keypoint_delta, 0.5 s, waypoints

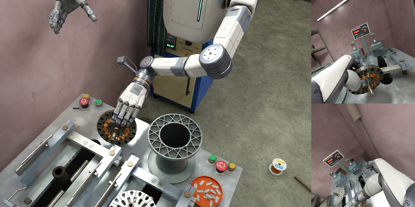R -237 457 716, 31 39 -87, -95 5 -31, 96, tips 15 -12 123, 21 106 124, 4 106 125, -13 107 122, -28 104 102. L -119 735 563, -44 78 -45, 13 55 83, 20, tips 15 -29 124, 19 -65 125, 4 -64 125, -12 -62 121, -27 -63 109. Camera 843, 1 76 65, 100 -2 0

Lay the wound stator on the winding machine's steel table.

R501500501499499499499499499 L501523528493475461498487490t503465484i501521492m501508497r500503499l500500500
